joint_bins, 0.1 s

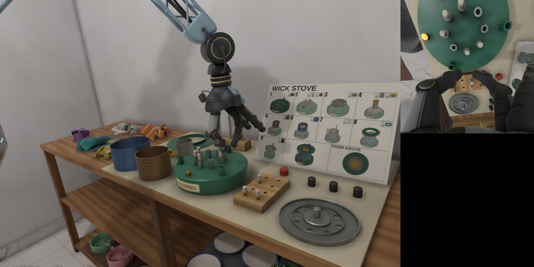R joints -8 42 -18 102 19 37 -27, 740 -58 155, 3 0 -100, 99 12 3, 22, tips 0 -23 175, 30 125 157, 0 21 178, -30 125 157. Torso joints 597. Camera 294 -673 419, 47 83 -28, 85 -52 -12

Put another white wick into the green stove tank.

136 129 130 130 127 125 117 36 128 128 128 128 128 128 128 128 128 128 128 128 128
